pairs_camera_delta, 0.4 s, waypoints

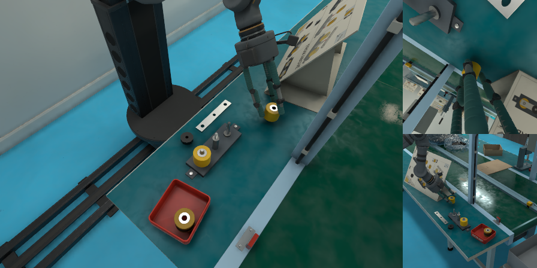R 199 -72 663, 35 87 36, -46 -17 87, 47. Camera 1299, 1 -57 -82

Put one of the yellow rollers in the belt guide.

position x=-66 y=+2 z=-51 rotation rx=+0.0 ry=+2.0 rz=+3.1 grip=-6
